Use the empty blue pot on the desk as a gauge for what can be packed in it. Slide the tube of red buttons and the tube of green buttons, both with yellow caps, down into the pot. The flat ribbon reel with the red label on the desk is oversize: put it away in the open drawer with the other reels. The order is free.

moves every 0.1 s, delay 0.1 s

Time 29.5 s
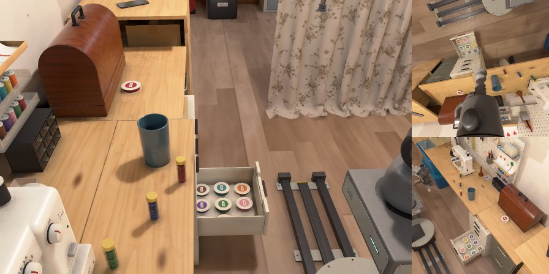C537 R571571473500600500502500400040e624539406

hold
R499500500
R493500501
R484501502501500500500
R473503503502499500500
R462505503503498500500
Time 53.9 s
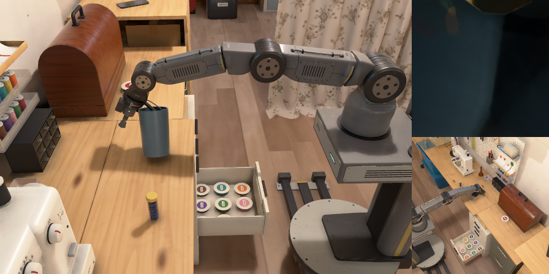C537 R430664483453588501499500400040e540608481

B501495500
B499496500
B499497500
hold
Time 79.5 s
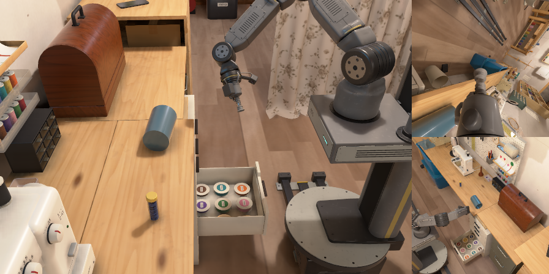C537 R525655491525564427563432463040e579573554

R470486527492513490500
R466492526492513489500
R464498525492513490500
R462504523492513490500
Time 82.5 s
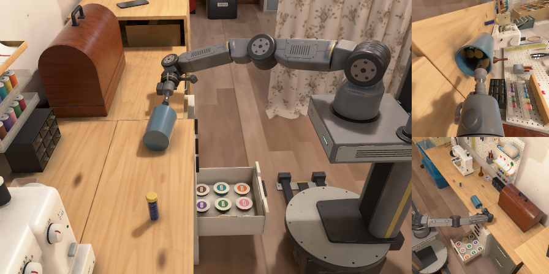C537 R462663511492525403498403475040e548627538

R498506473
R498505475
R498502481500500501500
R498500486
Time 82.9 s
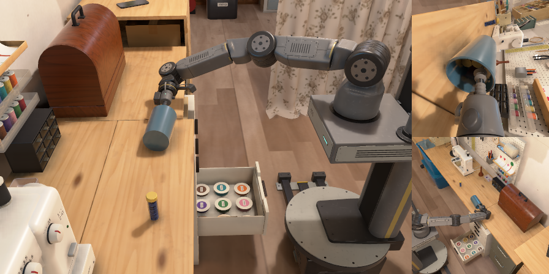C537 R461665499492524403498403476040e547624537

R499497491
R500495495
R500494496503500499500
R499493496507500499500
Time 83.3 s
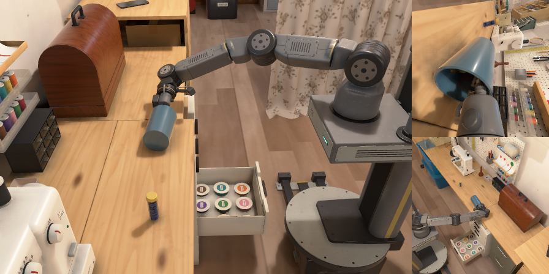C537 R461664494492524403499403476040e547622536

R500491494510500499500
R500490492511500499500
R499489491513500499500
R499489490515500499500
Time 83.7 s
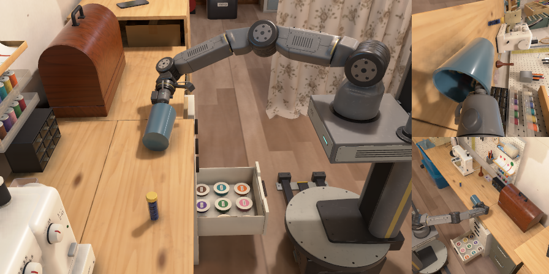C537 R461661492492537407497407463040e547613536

R499489488515500499500
R499490488515500499500
R499490488515500498500
R499491487515500498500
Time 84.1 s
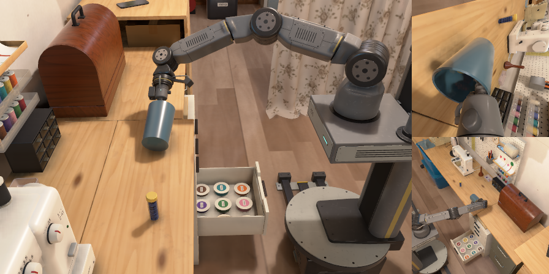C537 R460656487493557418496418443040e547601531

R499493487514500499500
R499494489512500499500
R499496494507500499500
hold
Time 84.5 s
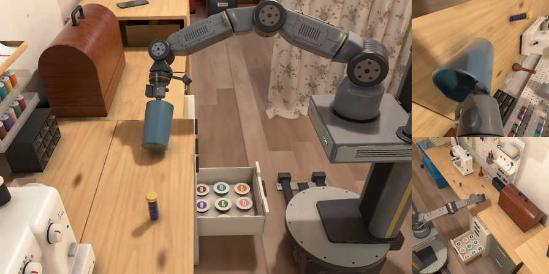C537 R460653482494573432494431428040e546593523

hold
hold
R500498495505500500500
R499496490510500499500
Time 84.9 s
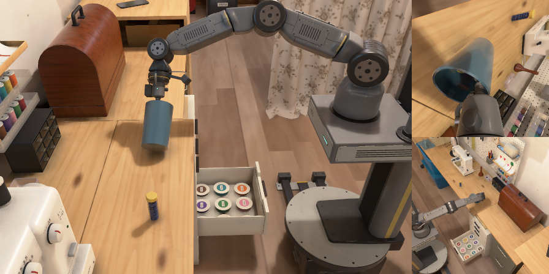C537 R459653481494574433494433426040e546593522

R499496487512500499500
R499497488512500499500
R499497488512500499500
R499498489511500499500
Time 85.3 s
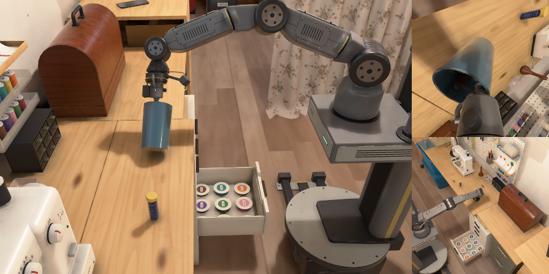C537 R459651476495584446493446416040e546589514

R499499490509500499500
R500499491508500499500
R500499492508500500500
R499499493507500500500
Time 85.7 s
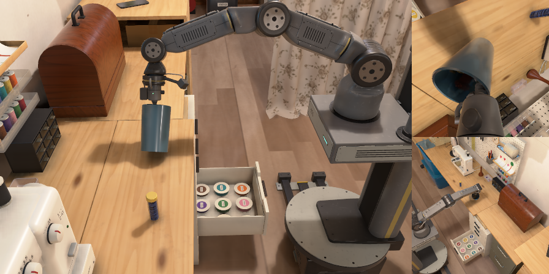C537 R459650472497591459493459409040e545588506

R499499493507500499500
R499500493507500499500
R500500493507500500500
R500501492507500500500
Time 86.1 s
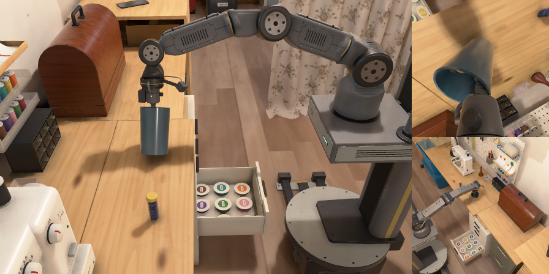C537 R458650469497595469492469405040e545589500

R499501493507500499500
R499501492507500499500
R499502493508500499500
R499501492508500499500
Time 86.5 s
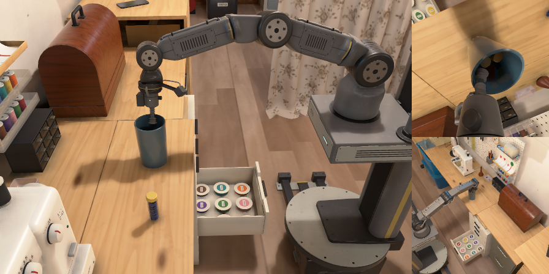C537 R458650465498598480492479402040e544591494

R499502492508500499500
R499502492508500500500
R499503492508500500500
R500502492507500500500
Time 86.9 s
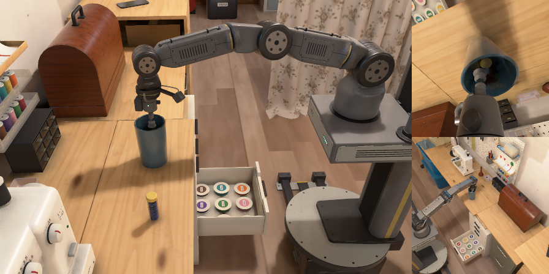C537 R458651462499600492492492401040e543597487

R500501495505500500500
hold
hold
hold
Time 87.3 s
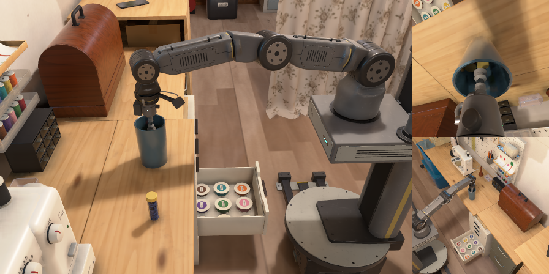C537 R458652459499600499492499400040e543602483

R500490500
R500479500499500501500
R501471500499500502500
R501467500500500503500
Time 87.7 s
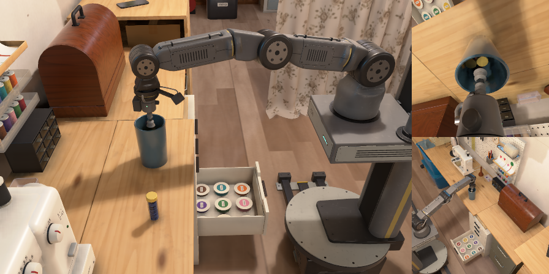C537 R458647459498600498492498400040e543600483

R503465500500500502500
R506464500
R508463500
R510465500
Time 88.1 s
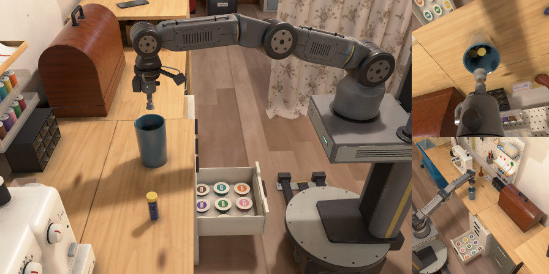C537 R459632460496600498492498400040e545593483

R509472501500500501500
R506479501
R503489500
hold
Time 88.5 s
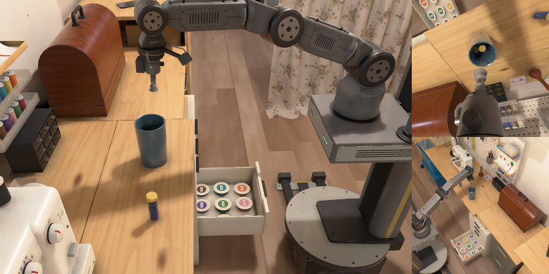C537 R463619460495600498492498400040e548585484

hold
hold
hold
hold
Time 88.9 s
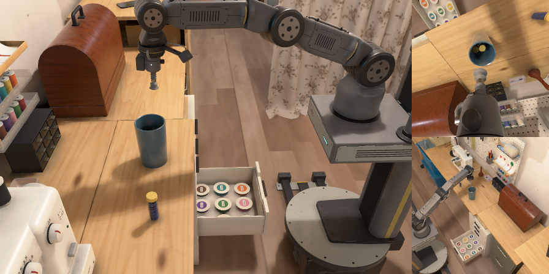C537 R463618460495600498492498400040e548585484

hold
hold
hold
hold
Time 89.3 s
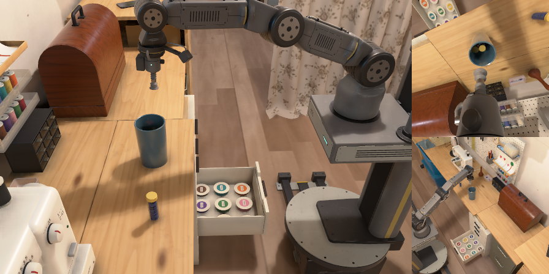C537 R463618460495600498492498400040e548585484

done
